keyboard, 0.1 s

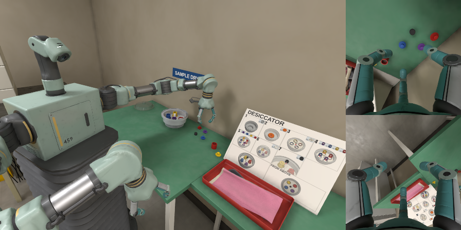R -60 481 379, 18 92 35, 44 -39 81, 80, tips 0 -48 147, 41 24 147, -42 24 147. L 207 478 928, -1 100 1, -29 -1 96, 69, tips 0 56 147, 31 -18 147, -31 -18 147. Base. Camera 616, 1 44 90, 100 -3 0

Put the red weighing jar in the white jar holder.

L> d8 f1 s13 q1 x1
